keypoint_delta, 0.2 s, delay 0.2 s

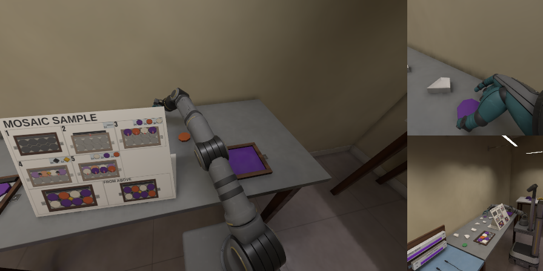R -263 456 606, -58 76 -28, -43 0 90, 43, tips 13 1 105, 13 78 106, 6 36 62. Base. Head -12 44. Camera 1345, 0 69 72, 100 0 0

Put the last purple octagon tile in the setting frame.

R500506500497500504502500496t500500500i500500500m500500499 B500500500
